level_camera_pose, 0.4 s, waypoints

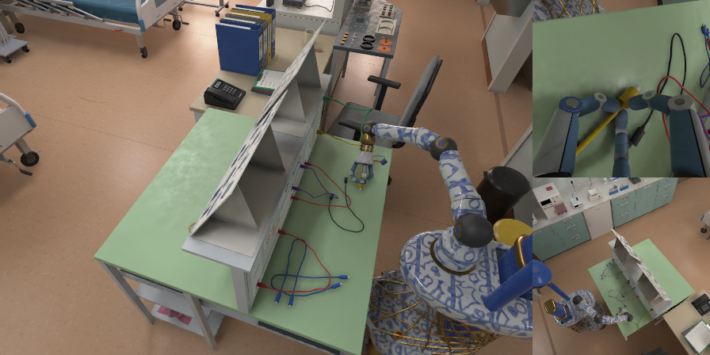R 435 1175 993, -14 74 -66, -92 -34 -18, 12, tips 0 -11 133, 17 10 132, -9 6 134. Base. Camera 1185, 0 75 66, 100 0 0
R609794498486574434408466482012t500500500i500500500m500500500 B500500500

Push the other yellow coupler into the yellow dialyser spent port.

R609793498486574435408466481000t500504497i495497497m506496495
